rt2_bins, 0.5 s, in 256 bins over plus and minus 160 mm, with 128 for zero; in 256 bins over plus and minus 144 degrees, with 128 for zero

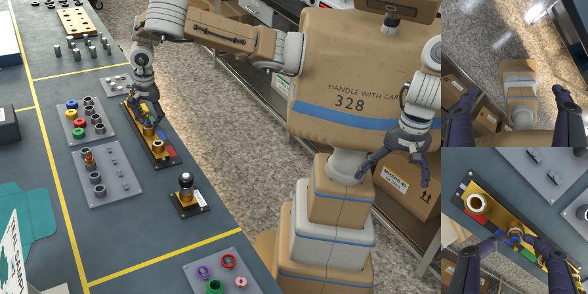R 11 -640 65, 0 0 -100, -28 -96 0, 28, tips 0 -23 146, 0 22 146. L 282 31 193, 0 0 -100, 0 -100 0, 126, tips 0 75 146, 0 -74 147. Base. Camera 1032 -276 828, -77 -10 -63, -15 99 4

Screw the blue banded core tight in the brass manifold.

0 128 128 128 128 128 106 217 128 130 127 128 126 127 128 128 128 128 128 128 0 128 128 128 128 128 128 128 128 128
